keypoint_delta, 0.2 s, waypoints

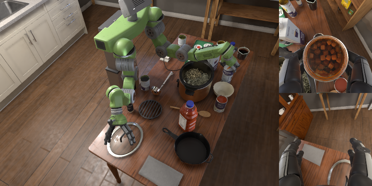R -184 993 531, 4 70 -72, -95 24 18, 126, tips 18 -74 147, 18 74 147, -18 74 147, -18 -74 147. L 554 1036 1105, 39 86 32, 64 0 -77, 57, tips 18 36 146, 18 -37 147, -18 -39 146, -18 39 146. Base. Camera 1296, -6 75 66, 100 8 0

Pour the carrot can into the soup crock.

R500500500t500500500i500500500m500500500r500500500 L475481457493501495522502480t500482496i500525494m500525494r500474494 B500500500
